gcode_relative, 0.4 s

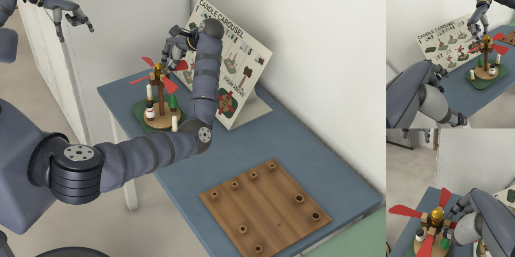R 607 -102 984, -33 26 -91, 56 83 4, 9, tips 15 29 124, 15 62 125, 7 45 63, -10 42 56, -22 41 51. L 562 215 1031, -15 -41 -90, -74 66 -17, 59, tips 15 3 125, 15 -97 125, 6 -44 74, -10 -40 66, -22 -39 60. Base. Camera -324 -739 1838, 61 36 -71, 50 -87 -1

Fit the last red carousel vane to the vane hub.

T1 G91 G1 X-19.0 Y-28.2 Z40.6 A0.0 B0.0 C-7.6 S46.6
T1 M100 (thumb) -0.1 -19.4 0.1
T1 M100 (index) 0.1 20.1 -0.1
T1 M100 (middle) -1.0 -1.1 8.0
T1 M100 (ring) 0.0 -1.3 4.3
T1 M100 (little) 0.0 -1.3 3.1
T2 G91 G1 X0.0 Y0.0 Z0.0 A0.0 B0.0 C0.0 S58.8
